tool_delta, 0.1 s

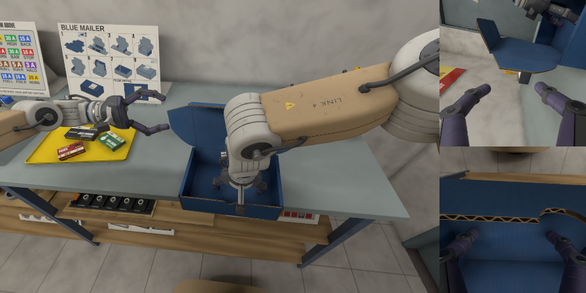R 52 476 278, 3 96 26, -99 -1 11, 100, tips 0 -59 146, 0 58 147. L -155 317 417, 100 4 5, -3 97 -22, 65, tips 0 41 146, 0 -41 147. Base. Head 6 47. Camera 1344, 0 73 68, 100 0 0

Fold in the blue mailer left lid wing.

R503500510501500500501t500501501i500503501 L495500528500502499499t500500500i500500500 B500500500 E500500
